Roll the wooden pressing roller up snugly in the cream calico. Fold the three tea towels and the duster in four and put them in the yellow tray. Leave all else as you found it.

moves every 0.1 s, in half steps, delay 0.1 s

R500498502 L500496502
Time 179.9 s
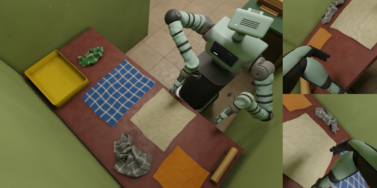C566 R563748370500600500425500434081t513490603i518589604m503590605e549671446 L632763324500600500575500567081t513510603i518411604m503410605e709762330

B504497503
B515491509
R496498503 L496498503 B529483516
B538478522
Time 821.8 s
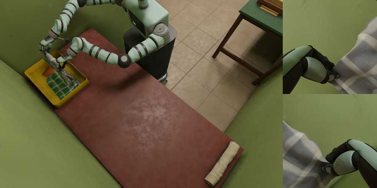C566 R345726423462584462441446440000t514533605i518545605m505542606e394706527 L377726393463585462560553560000t513471605i518459605m503457605e478716402

R483502493495502505500 L482502491495500507500
R476506490493502507500 L476504488493502507500
R472506489492500510500 L473504486492502510500
R474504490492500510500 L475504486492500510500
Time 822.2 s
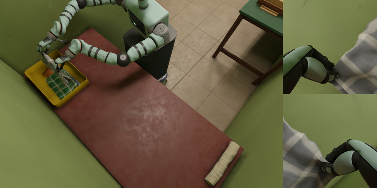C566 R341727421459581459442442443000t514533605i518545605m505542606e394708525 L372727390459582459558558558000t513471605i518459605m503457605e476715405

R482502491493502507500 L480502491493500507500
R489502496495502505500 L489500494495500505500
R496500499 L497498496
hold
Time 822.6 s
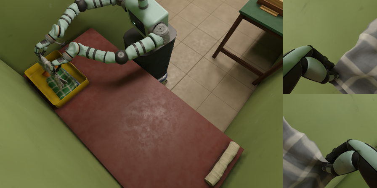C566 R335729419455577455445436446000t514533605i518545605m505542606e395712522 L366728388455577455555564554000t513471605i518459605m503457605e474715409

L504496501500502502500
hold
hold
hold
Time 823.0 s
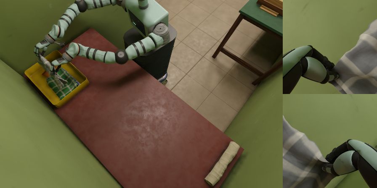C566 R335729419454577455445436446000t514533605i518545605m505542606e395712521 L366728388454577455554564554000t513471605i518459605m503457605e474715409

hold
R504494501
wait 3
R502496502
R502494502
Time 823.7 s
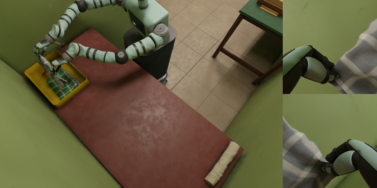C566 R335728419454577455445436446000t514533605i518545605m505542606e395712521 L366728388454577455554564554000t513471605i518459605m503457605e474715409

L506494501
R504494501e495504495 Le493506497
Re491510497 L504494499e493514493
R504496499e489516498 Le490518490
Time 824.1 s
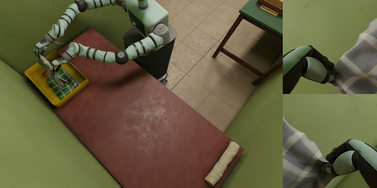C566 R335728419454577455445436446000t514533605i518545605m505542606e394712522 L366728388454577455554564554000t513471605i518459605m503457605e474716408

R504490499e487516498 Le490520488
Re486520498 L506492501e489526486
Re486522498 Le487528486
Re485522497 Le485528486
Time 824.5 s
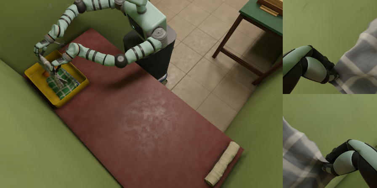C566 R335728419455577455445436446000t514533605i518545605m505542606e391716522 L366728388454577455555564554000t513471605i518459605m503457605e472721404

Re485524497 Le485530486
Re485526495 Le484530489
Re485528495 Le484530489
Re484528493 L504494501e482530489
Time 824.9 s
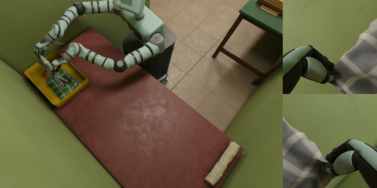C566 R335728419454577455445436446000t514533605i518545605m505542606e388721523 L366728388454577455555564554000t513471605i518459605m503457605e470728401

R504494501e484530493 L504496501e482532491
Re486530490 Le482530491
Re486528490 L504496501e483528493
R504496499e488526490 L504498501e483526495
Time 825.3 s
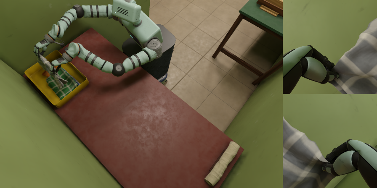C566 R335728419454577455445436446000t514533605i518545605m505542606e384729522 L366728388454577455555564554000t513471605i518459605m503457605e466736397

R504498499e492520491 Le486520498
Re494516491 L504498499e490514500
R504498501 Le492506499
hold
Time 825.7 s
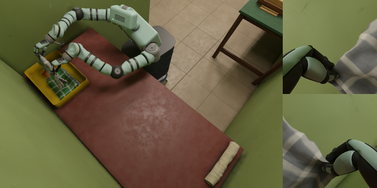C566 R335728419454577455445436446000t514533605i518545605m505542606e382731522 L366728388454577455555564554000t513471605i518459605m503457605e464739396

R502498500
hold
hold
hold
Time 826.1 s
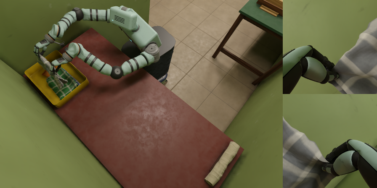C566 R335728419454577455445436446000t514533605i518545605m505542606e382732522 L366728388454577455554564554000t513471605i518459605m503457605e464739396

hold
hold
hold
hold
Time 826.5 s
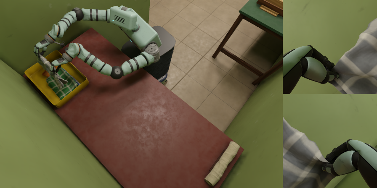C566 R335728419454577455445436446000t514533605i518545605m505542606e382732522 L366728388454577455554564554000t513471605i518459605m503457605e464739396

hold
hold
hold
hold
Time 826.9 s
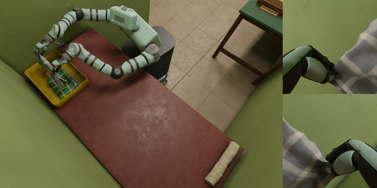C566 R335728419454577455445436446000t514533605i518545605m505542606e382732522 L366728388454577455554564554000t513471605i518459605m503457605e464740396

hold
hold
Re504480499
Re509458505
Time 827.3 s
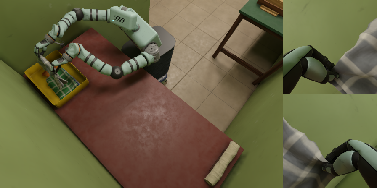C566 R335728419454577455445436446000t514533605i518545605m505542606e382730522 L366728388454577455554564554000t513471605i518459605m503457605e464740396

Re511456502
R504496501e512456498
Re514456498
Re515460495 Le500498502
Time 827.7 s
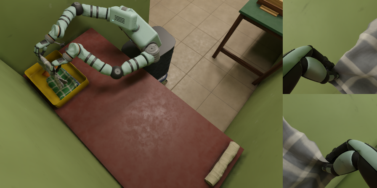C566 R335728419454577455445436446000t514533605i518545605m505542606e384722524 L366728388454577455554564554000t513471605i518459605m503457605e464740396

hold
hold
hold
hold
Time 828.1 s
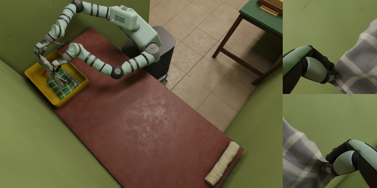C566 R335728419454577455445436446000t514533605i518545605m505542606e386716524 L366728388454577455554564554000t513471605i518459605m503457605e464739396

hold
L504496501
hold
hold
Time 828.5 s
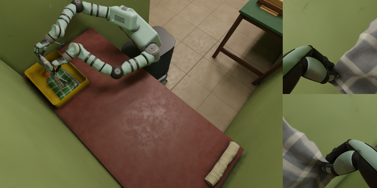C566 R335728419454577455445436446000t514533605i518545605m505542606e386716524 L366728388454577455554564554000t513471605i518459605m503457605e464739396

hold
hold
hold
hold
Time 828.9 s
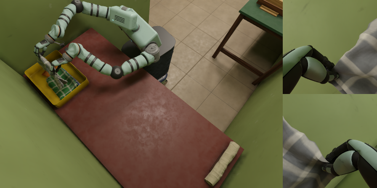C566 R335728419454577455445436446000t514533605i518545605m505542606e386716524 L366728388454577455554564554000t513471605i518459605m503457605e464739396

hold
hold
hold
hold
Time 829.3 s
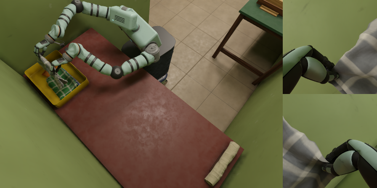C566 R335728419454577455445436446000t514533605i518545605m505542606e386716524 L366728388454577455554564554000t513471605i518459605m503457605e464739396

hold
hold
R499500496 L499500496
R495504493e500502480 L495504493
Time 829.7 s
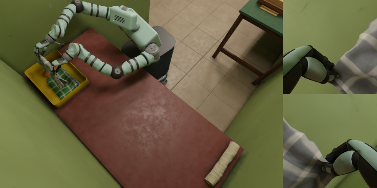C566 R335728419454577455445436446000t514533605i518545605m505542606e386716524 L366728388454577455554564554000t513471605i518459605m503457605e464739396

R489510486500500502500 L489510486
R486514480 L486512480498498502500
R482518477498500502500 L482518477496498503500
R479520475497500505500 L480520477496500503500
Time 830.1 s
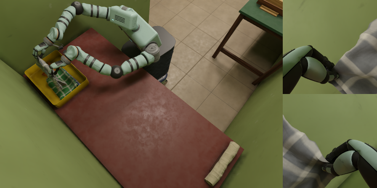C566 R331732415454576455446435446000t514533605i518545605m505542606e386717520 L363731384454576454553565554000t513471605i518459605m503457605e464739397

R479522475495500505500 L480522477497500505500
R480524477495500505500 L482522477495500505500
R480524477493500507500 L482522477493500507500
R481522475492500510500 L479524475493500507500
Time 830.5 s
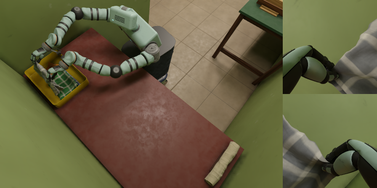C566 R326737410451573452448432448000t514533605i518545605m505542606e386723514 L357737378452573451552568552000t513471605i518459605m503457605e462741398

R479522475492500510500 L479524475492502510500
R480522477490500512500 L482524477488502512500
R484528480488500512500 L486528480490500512500
R489532486490500510500 L491532485492500510500
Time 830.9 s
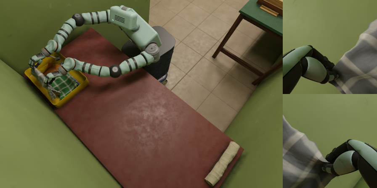C566 R321743404446566447454425453000t514533605i518545605m505542606e386732507 L352743372446565447546576546000t513471605i518459605m503457605e461743401

R502532498500500500500 L502532498500500500500
R512530510510500490500 L514530512510500490500
R522526519514500485500e499474508 L524528520516500485500
R525526524515500483500e500468512 L526526522515500483500
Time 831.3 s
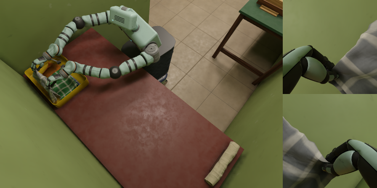C566 R321752405449570449451428451000t514533605i518545605m505542606e385735507 L352752373449570450549571549000t513471605i518459605m503457605e461748400

R525526524517500483500e499476508 L524524522515500483500
R525522524518500485500e502478510 L525522524516500485500
R527522528516500485500e500482512 L526524524516500485500e503506495
R529522527514500485500e500484512 L529522525514500485500
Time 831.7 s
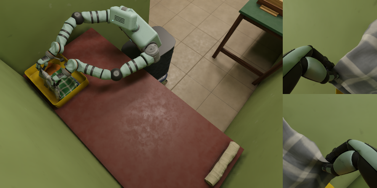C566 R325758409457580458444439444000t514533605i518545605m505542606e385731510 L357758378457580457556561556000t513471605i518459605m503457605e462751398

R527520526512500488500 L529520525512500488500
R527520526512500488500 L526520524512500488500
R525520524512500488500 L524520522510500488500
R522516521510500490500 L522514521508500490500
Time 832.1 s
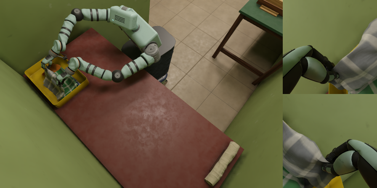C566 R331763415465587465439450439000t514533605i518545605m505542606e384727515 L362763384465587465562549561000t513471605i518459605m503457605e464753396

R519510515507500495500 L519510515507498495500
R514504510503500495500 L514506512506500497500
R509500507 L507500507502500498500
R505498503 L504498501
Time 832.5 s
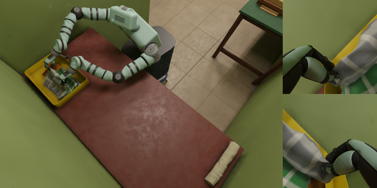C566 R334766418469590469436456437000t514533605i518545605m505542606e384726518 L365766387469590469564544563000t513471605i518459605m503457605e465756396

hold
hold
R507498503502500500500 L507498503502500498500
R509500507504500497500 L509500507504500497500
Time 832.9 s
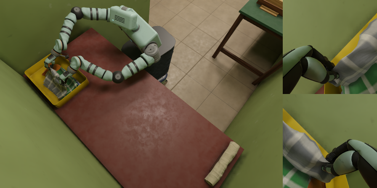C566 R334766419469590469436456437000t514533605i518545605m505542606e384726518 L365766387469590469564544564000t513471605i518459605m503457605e464756396

R512504508505500495500 L512504508506500497500
R514508512505500495500 L514508510505502495500
R517512513505500495500 L517512513507502493500
R517516515507500493500 L517514515507500493500
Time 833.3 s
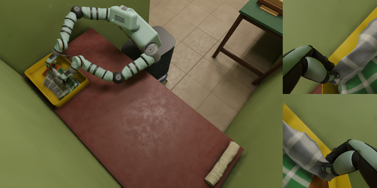C566 R336768421472592473435461435000t514533605i518545605m505542606e384725519 L367768389472592473566539565000t513471605i518459605m503457605e465757396

R517516515507500493500 L517516515507500495500
R515516514507500495500 L515518514505500495500
R514516512505500495500 L514518510503500495500
R512514510503500495500 L512514510503500495500
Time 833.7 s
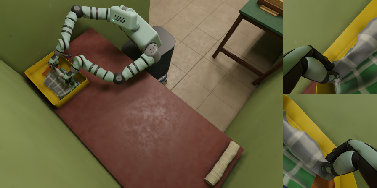C566 R339773424477595477433468433000t514533605i518545605m505542606e384726522 L371773393477594477567533566000t513471605i518459605m503457605e466761396

R509510507 L509510507
R507506505502500500500 L507506505502500500500
L507502503502500500500
hold
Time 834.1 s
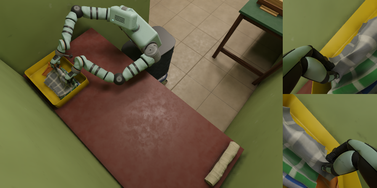C566 R340776425478595479433469433000t514533605i518545605m505542606e383726522 L372776394478595478568531567000t513471605i518459605m503457605e466762396

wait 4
Rt501516493i499490496m499494496 Lt502482493i498513494m501505497
Rt500508496i499497498m499501498 Lt501490496i499504498m500499499
Rt499493499i499509500m499513500 Lt500504499i500489501m500487500
Rt499484500i499517500m500516500 Lt500512500i500481501m500483500
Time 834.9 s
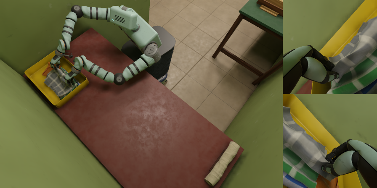C566 R340776425478595479433469433000t513533604i519545605m503542605e383726522 L372776394478595479568531567001t513471605i518459605m503457605e466762396

Rt500482501i500517501m500519500 Lt500515500i500479499m500485500
Rt500488501i500511501m500512500 Lt500511500i500486499m500490500
Ri500503500m500506500 Lt500505500
Lt500501500i500499500
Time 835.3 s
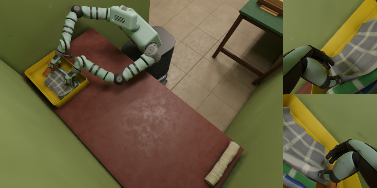C566 R340776425478595479433469433032t513517605i518563606m503561605e383726522 L372776394478595479568531567031t513483604i518439605m503440605e466762396

hold
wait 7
R504498501
R504500501503500495500 L504498501504500497500
R505500503507500491500 L505498505507500493500
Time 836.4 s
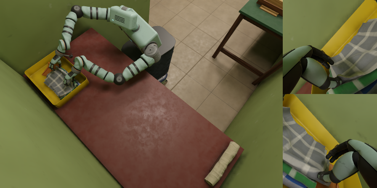C566 R340776425478595479432470433034t513516605i518562605m503563605e383726522 L372776394478595479568530567034t513484604i518438605m503437605e466762396

R509498507512500488500e505488481 L508498509512500488500e489484508
R514498512518500485500 L512498512517500483500
R519496517519500480500 L519496515519500480500
R522492521521500478500 L524492520519500480500
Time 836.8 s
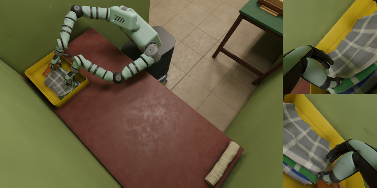C566 R343777428489599489430485430034t513516605i518562605m503563605e384723520 L374776396489599489570515569034t513484604i518438605m503437605e464760397

R522482521515500483500 L522484521515500483500
R519474517510500490500 L519474517510500488500
R514464510 L514462512505500495500
R509456505 L509456507
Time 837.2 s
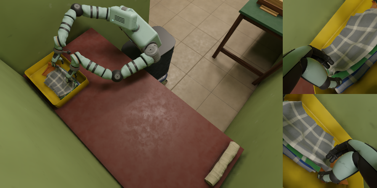C566 R347772432500600499429499429034t513516605i518562605m503563605e386720520 L378771401500600500571500570034t513484604i518438605m503437605e462756400

R507454503 L507454503
R505454503 L507454503
R505454505 L507456503
R507454505 L507454505
